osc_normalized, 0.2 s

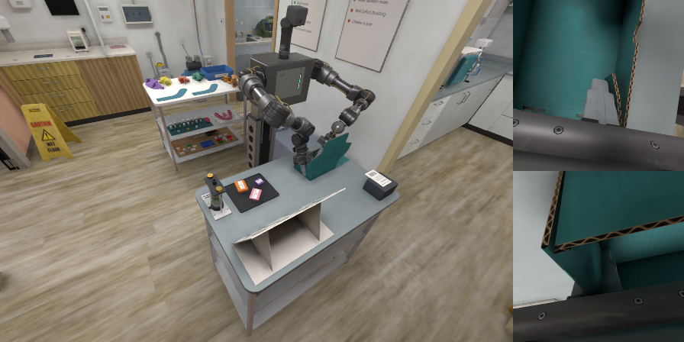R 523 -137 843, 44 1 -90, -1 100 0, 9. L 454 29 856, 0 -55 -84, -100 0 1, 0. Base. Camera 1120 -905 1659, -61 43 -66, 54 84 4

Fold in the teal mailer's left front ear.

[0.000, 0.000, 0.000, 0.000, 0.000, 0.000, 0.99, 0.004, 0.168, 0.025, 0.000, 0.000, 0.000, 0.99, 0.000, 0.000, 0.000]
